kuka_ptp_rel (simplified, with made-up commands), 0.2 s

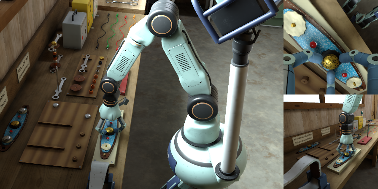R joints 14 17 132 5 24 -118, 327 -89 32, 0 0 -100, -17 98 0, 38, tips 0 -27 132, 23 13 133, -23 14 132. Torso joints 273. Base. Camera 379 1095 1090, -12 -80 -59, -99 9 8

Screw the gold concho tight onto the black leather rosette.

PTP_REL {A1 0.17, A2 0.13, A3 -0.28, A4 0.56, A5 0.54, A6 -23.64}
GRIP(36.4)
SET_thumb({thumb_x 0.0, thumb_y 2.9, thumb_z 0.1})
SET_index({index_x -1.9, index_y -1.1, index_z 0.1})
SET_middle({middle_x 1.9, middle_y -1.0, middle_z 0.0})
